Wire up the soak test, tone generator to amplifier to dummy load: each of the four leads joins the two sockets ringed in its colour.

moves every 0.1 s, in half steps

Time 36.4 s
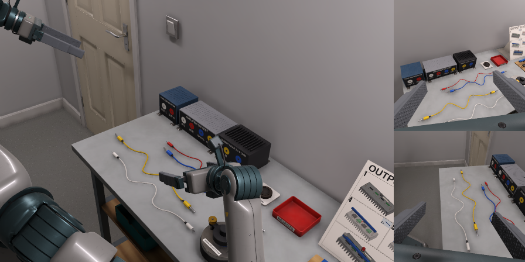C535 R497675443457553573589510545128e525703338 L415629525584551518532481407128e311654548

R498498499 L498498499
B501495494
B504484479
B507469461
B509458447
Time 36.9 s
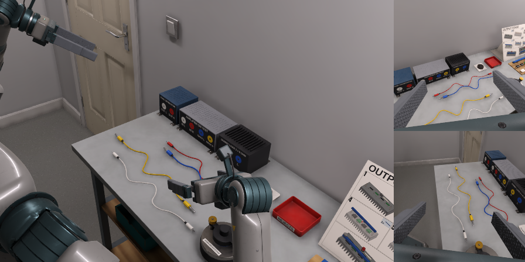C535 R507675431463554576592510537128e527703327 L431629520585551512525480405128e325654549

B509454442
B508458447
B506469461
B503485480
hold
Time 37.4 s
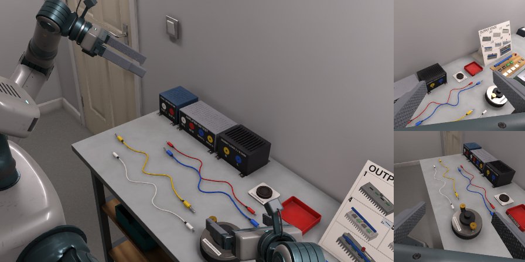C535 R527675402474553581596511524128e531703294 L465628500586552500512481402128e367654546

hold
R497498503
hold
hold
hold
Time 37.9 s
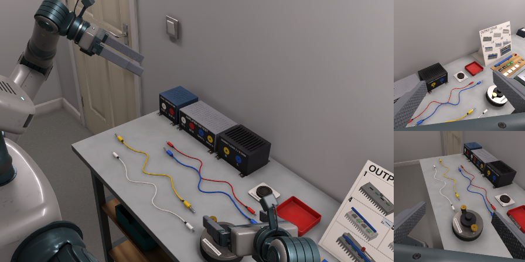C535 R526675403474553580596510524128e530703295 L464628501586551500512481403128e367654546

hold
hold
hold
hold
hold
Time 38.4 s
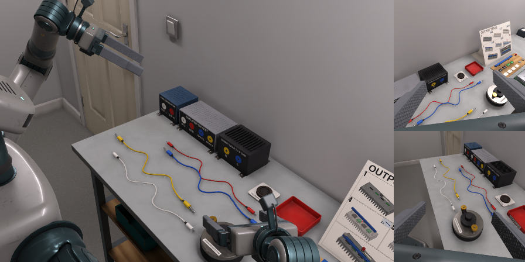C535 R526675403474553580596510524128e530703295 L464629502586551500512480403128e367654546

L499506502500496500460
L500516506501490503460
L505534515500480504460
L508550523502472507460
L512566530501462509460
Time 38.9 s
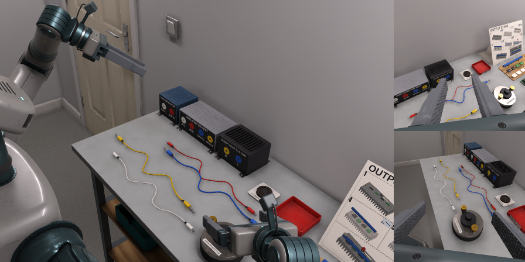C535 R526675403474554580596510524128e530703295 L465634504584554510523481404035e367654546

L512578535502456512480
L513586537502452512500
L514588540502450512500e541494499
L514588540500450511500e538482496
L514586540497448512500e536468497
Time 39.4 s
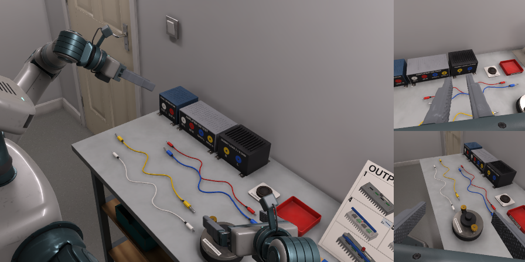C535 R526675403474554580596510524128e531703295 L469652512572560536554485417027e374654546

L512586539497450512500e535458494
L512586539497450512500e544458492
L512588539496450511500e547460490
L514588540496450511500e554462489
L514588540494450510500e556466488
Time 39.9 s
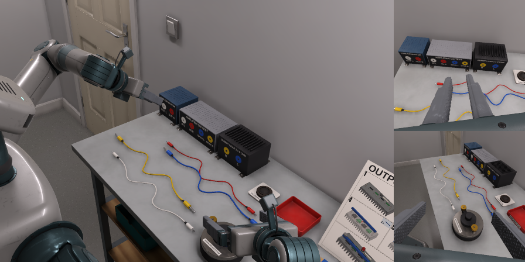C535 R526675403474554580596510524128e530703295 L472670520550566556580488442027e382646545

L514586542494450510500e557464486
L512586539493450508500e560468483
L512586539493450508500e561466481
L512586539493450508500e564466478
L512586541491450507500e563470477
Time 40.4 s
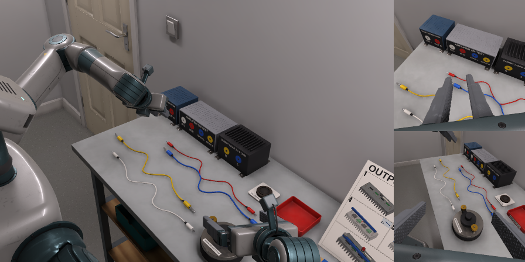C535 R526675403474553580596510524128e530703295 L475688529525572565596491473027e394639541

L512586539491450507500e566470474
L514586540490450505500e567474473
L514586542490450505500e567478471
L515582543490450505500e566496474
L515582544488450504500e561522481
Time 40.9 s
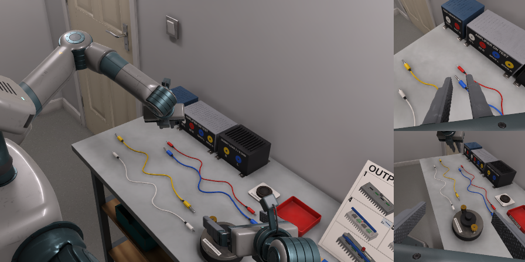C535 R526675403474553580596510524128e530703295 L479705537498577564599495509027e407634536

L517580545488450502500
L516582547489450500500
L518580548489452500500
L518580548489452500500
L518578548490452498500
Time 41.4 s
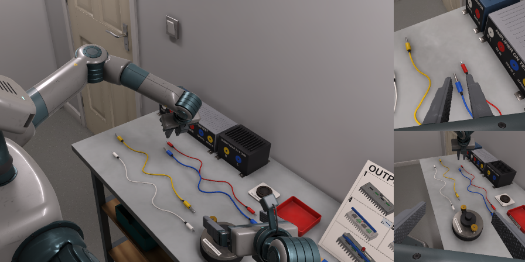C535 R526675403474553580596510524128e530703295 L483722547476582553590498543027e418644534

L518572548490454498500
L515564544491458496500
L512548535493468497500
L508532524495478496500
L504516512
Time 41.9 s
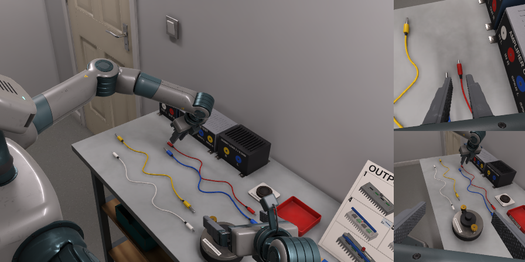C535 R526675403474553580596510524128e530703295 L486733554466585541577501564027e426654531

hold
hold
L497500501
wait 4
L496496500
hold
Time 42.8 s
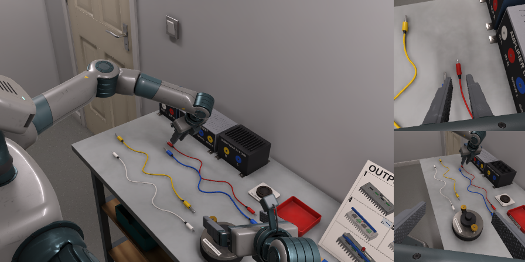C535 R526675403474553580596510524128e530703295 L486733554466585540576500565027e426655530

L496496500
hold
hold
L491504505500500500491
L487510510
L476524523
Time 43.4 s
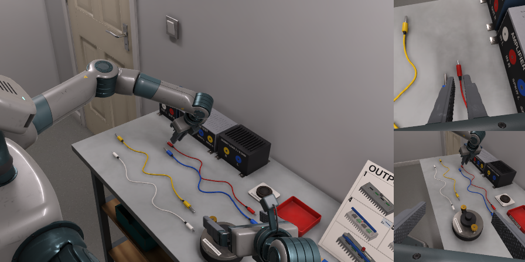C535 R526675403474553580596510524128e530703295 L485734555466585540576500565018e425655531

L470536531
L469544535
L473546530
L479540522
L487530512502502501500
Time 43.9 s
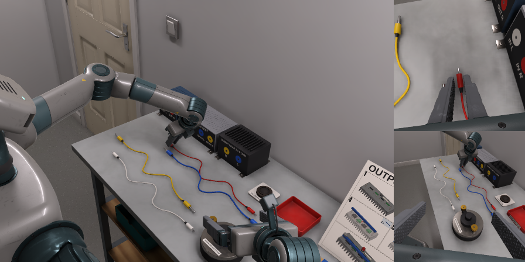C535 R526675403474553580596510524128e530703295 L480743561466585540576500565018e422660533

L493518506
hold
L496502500500500500500
hold
L496498499498500499482
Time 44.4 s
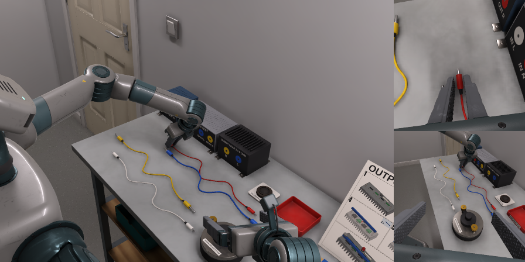C535 R526675403474553580596510524128e530703295 L480744562466584541577500564018e421661533

hold
L498498499500500500500
hold
hold
hold
L496488500
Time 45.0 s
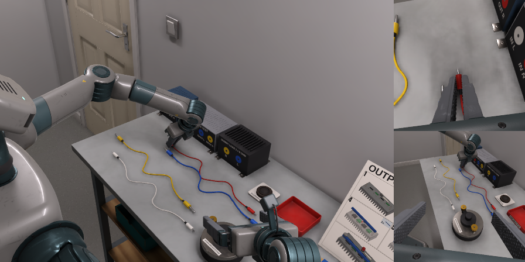C535 R526675403474553580596510524128e530703295 L480744562465584541577500564011e422661533

L496476500500502500500
L496460505500510500500
L494448510500522500500e479460511
L492440516500532500500
L488438519498540499500
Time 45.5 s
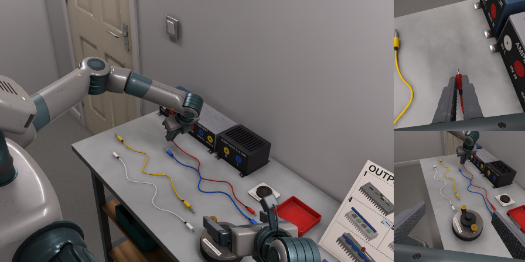C535 R526675403474553580596510524128e530703295 L479736563471584545584500554011e418655535

L487440521498546499500
L489442523498548499500
L487448527500548500500
L486452529500548500500
L484460535500548500500
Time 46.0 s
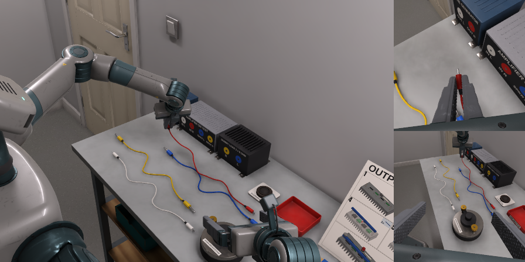C535 R526675403474553580596510524128e530703295 L477725568487585552597500524011e405647540

L483466538500548500500
L481474544500548500500
L479480548501548498500
L478488551501548498500
L476494555501548498500e419498513
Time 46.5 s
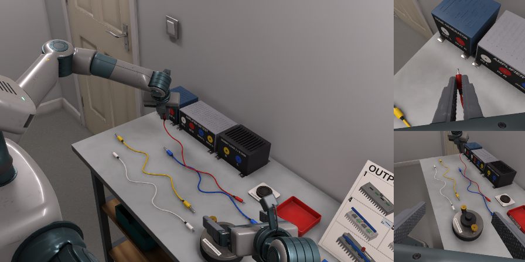C535 R526675403474553580596510524128e530703295 L473721577505585553600500491011e389645544

L476500555500548500500e425504511
L476504555500548500500e425510509
L480512552500548500500e426518507
L480520550501550498500e433520506
L480528546501550498500
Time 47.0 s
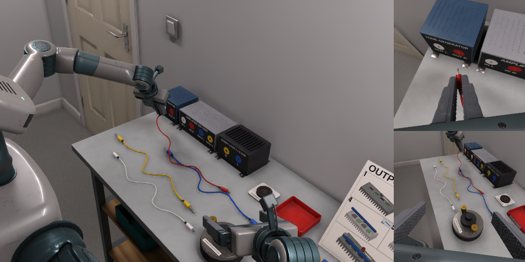C535 R526675403474553580596510524128e530703295 L469724588522585548591500458011e373647545

L481534542501550498500
L486538540498548499500
L494538538500548500500
L506532535500544500500
L518524531501538498500
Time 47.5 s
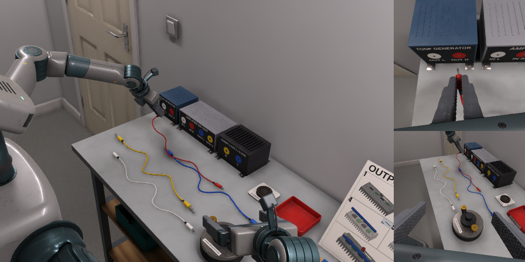C535 R526675403474554580596510524128e530703295 L468731596536585538572500431011e365652546

L522514526501528498500
L524506522501518498500
L516502513
hold
L502498501502502501500
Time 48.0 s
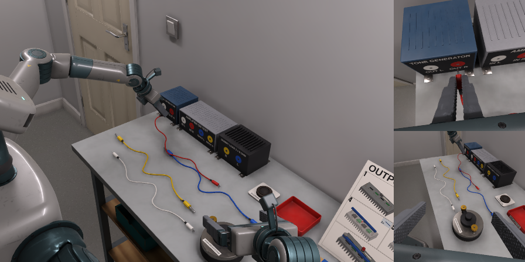C535 R526675403474554580596510524128e530703295 L472733600541585534565500424011e367654546

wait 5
L499498497
hold
hold
L504498501
L507498503498500499500
L512498507
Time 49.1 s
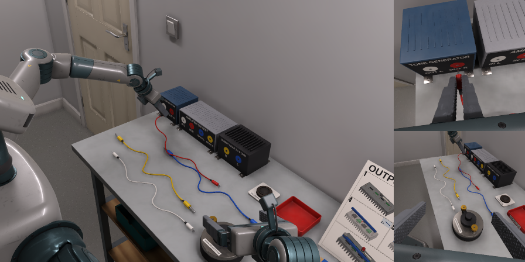C535 R526675403474554580596510524128e530703295 L473733600541585534565500424011e368654546

L516498513
L521498517
L526496521
L528496522
L526496521
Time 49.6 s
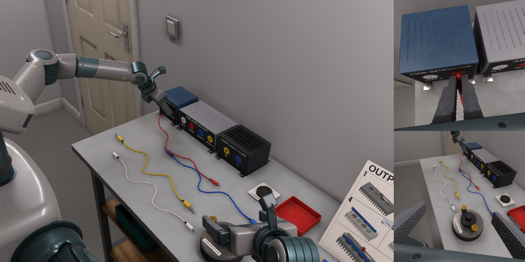C535 R526675403474553580596510524128e530703295 L476733603540586533565499424011e374655546

hold
hold
L512496509
L505496504e494496500
L498498499e491490501
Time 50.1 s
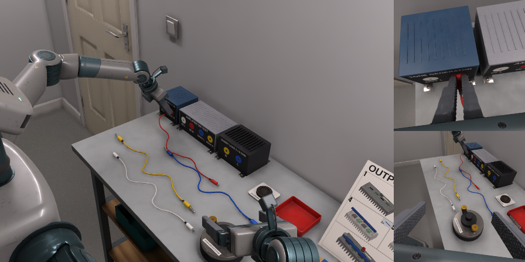C535 R526675403474553580596510524128e530703295 L476733603539586533565500424011e376655546

L494498493e485490500
L494498493e485500500
Le491504501
hold
hold
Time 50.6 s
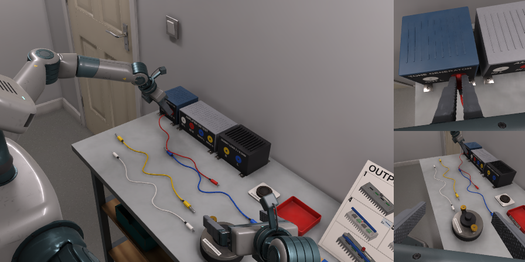C535 R526675403474554580596510524128e530703295 L476733603541585534565500424011e373654546

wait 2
L500496496
L499496497500500500517
hold
L499496497
hold
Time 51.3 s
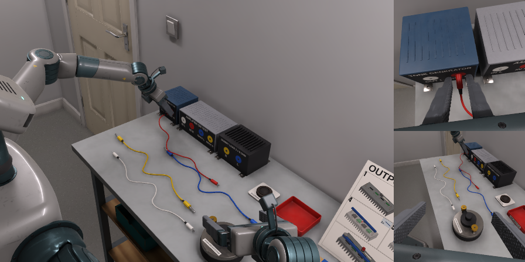C535 R526675403474553580596510524128e530703295 L476733603541585534565500424028e373654546

L499498497
L496490494
L490476487500502500500
L483452472500506500500
L483432455500512500500
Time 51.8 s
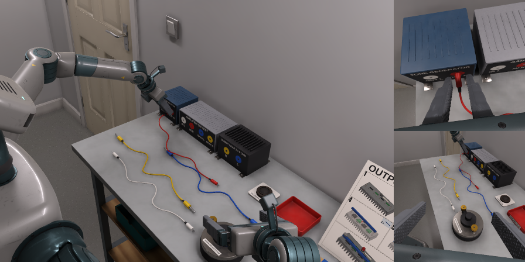C535 R526675403474553580596510524128e530703295 L476730602541585534564500423028e371653546

L499426431500524500500
L522432412500538500500
L540446399500546500500e501476498
L550456395500550500500e513480499
L551468391499552502500
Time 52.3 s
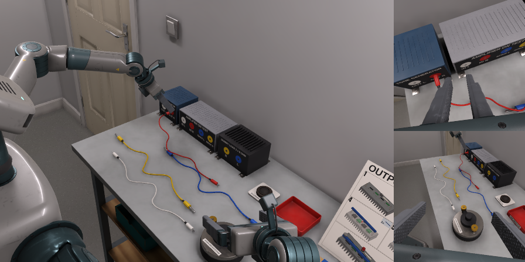C535 R526675403474553580596510524128e530703295 L480718585548585524544500410028e366648545

L552476389498552499500
L552486389498552499500
L553492388498552499500
L555496388500552500500
L555500386500552500500
